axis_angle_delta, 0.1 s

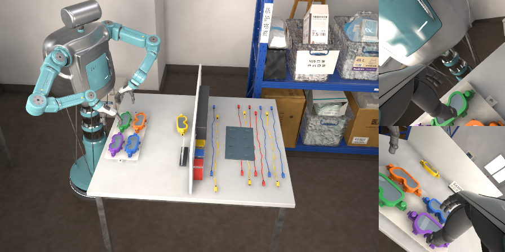R 350 -212 142, 0 0 -100, 92 38 0, 70, tips 15 4 125, 21 89 125, 4 89 125. L 289 26 138, 1 0 -100, 93 38 1, 70, tips 15 -4 125, 21 -89 126, 4 -89 125. Base. Camera 1545 -1636 1483, -35 72 -60, 90 44 1

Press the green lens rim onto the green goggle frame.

right position: 0.0 0.0 0.0; rotation: -0.05 0.71 -0.70 0.1; gripper: 7.1; thumb: 0.0 0.0 0.0; index: 0.0 0.0 0.0; middle: 0.0 0.0 0.0
left position: 0.2 0.5 0.5; rotation: 0.04 1.00 -0.02 0.7; thumb: 0.0 0.0 0.0; index: 0.0 0.0 0.0; middle: 0.0 0.1 0.0
base: 0.0 0.0 0.0
